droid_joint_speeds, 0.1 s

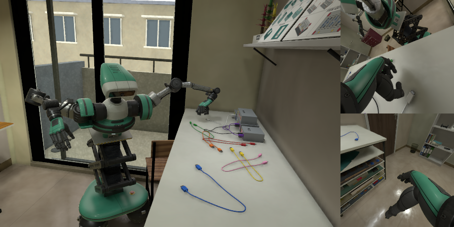R joints 84 130 -47 138 115 -48 45, 416 -337 72, 15 44 -88, 94 -34 -1, 96, tips 15 -12 123, 21 106 124, 4 106 125, -13 107 122, -28 104 102. L joints 21 127 -57 54 -10 113 17, 249 662 42, 13 -3 -99, 16 99 -1, 16, tips 17 -25 106, 17 -69 108, 6 -44 74, -10 -40 66, -22 -39 59. Torso joints 95. Base. Camera 1568 -481 568, -81 51 -29, 52 85 5

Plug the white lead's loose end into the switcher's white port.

[0.01, 0.01, 0.00, 0.00, 0.00, 0.00, 0.00, 0.00, 0.000, 0.000, 0.000, 0.000, 0.000, 0.000, 0.000, 0.000, 0.000, 0.000, 0.000, 0.000, 0.000, 0.000, 0.000, 0.21, -0.06, -0.21, -0.09, 0.35, -0.21, 0.44, 0.83, 0.000, 0.000, 0.000, 0.000, 0.000, 0.000, 0.000, 0.000, 0.000, 0.000, 0.000, 0.000, 0.000, 0.000, 0.000, 0.000, 0.000, 0.000, 0.00]
